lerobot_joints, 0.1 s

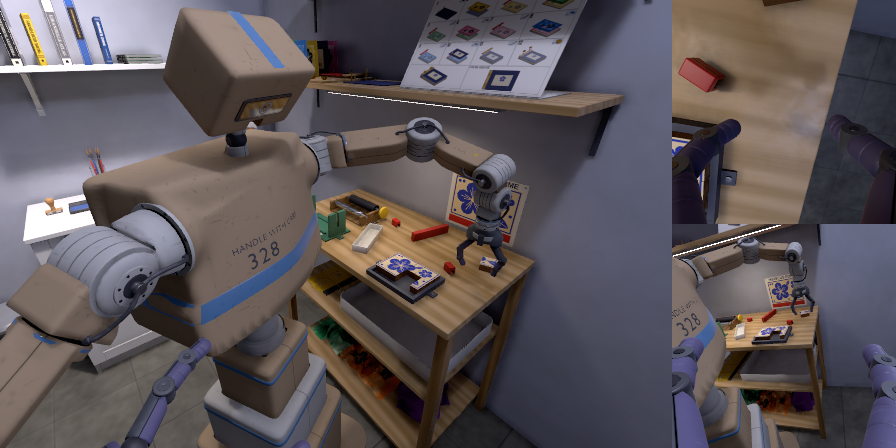R joints -9 57 53 115 -84 60 156, 264 -321 335, 20 98 -7, 95 -21 -25, 126, tips 0 -74 146, 0 74 147. L joints 103 33 -121 64 -74 12 -73, 488 412 83, 3 14 -99, 97 -24 0, 71, tips 0 44 146, 0 -44 147. Torso joints 503. Base. Camera 433 -465 634, -37 81 -46, 91 41 -1
{"right_j1.pos": -9.5, "right_j2.pos": 57.0, "right_j3.pos": 53.3, "right_j4.pos": 115.2, "right_j5.pos": -84.1, "right_j6.pos": 59.6, "right_j7.pos": 156.1, "right_grip.pos": 100, "right_thumb_x.pos": 0.0, "right_thumb_y.pos": -74.4, "right_thumb_z.pos": 146.1, "right_index_x.pos": 0.0, "right_index_y.pos": 73.6, "right_index_z.pos": 146.7, "left_j1.pos": 102.6, "left_j2.pos": 32.6, "left_j3.pos": -121.3, "left_j4.pos": 63.5, "left_j5.pos": -73.8, "left_j6.pos": 11.9, "left_j7.pos": -73.3, "left_grip.pos": 56, "left_thumb_x.pos": 0.0, "left_thumb_y.pos": 43.6, "left_thumb_z.pos": 146.2, "left_index_x.pos": 0.0, "left_index_y.pos": -43.5, "left_index_z.pos": 146.6, "t1.pos": 503.5, "forward.pos": 0.0, "left.pos": 0.0, "turn_left.pos": 0.0}

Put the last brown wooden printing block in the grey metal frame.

{"right_j1.pos": -9.5, "right_j2.pos": 56.9, "right_j3.pos": 53.4, "right_j4.pos": 115.3, "right_j5.pos": -84.2, "right_j6.pos": 59.6, "right_j7.pos": 156.2, "right_grip.pos": 100, "right_thumb_x.pos": 0.0, "right_thumb_y.pos": -74.4, "right_thumb_z.pos": 146.1, "right_index_x.pos": 0.0, "right_index_y.pos": 73.6, "right_index_z.pos": 146.8, "left_j1.pos": 102.7, "left_j2.pos": 32.7, "left_j3.pos": -121.2, "left_j4.pos": 63.6, "left_j5.pos": -73.9, "left_j6.pos": 11.9, "left_j7.pos": -73.3, "left_grip.pos": 57, "left_thumb_x.pos": 0.0, "left_thumb_y.pos": 44.6, "left_thumb_z.pos": 146.1, "left_index_x.pos": 0.0, "left_index_y.pos": -44.7, "left_index_z.pos": 146.5, "t1.pos": 503.5, "forward.pos": 28.6, "left.pos": -16.3, "turn_left.pos": 1.6}
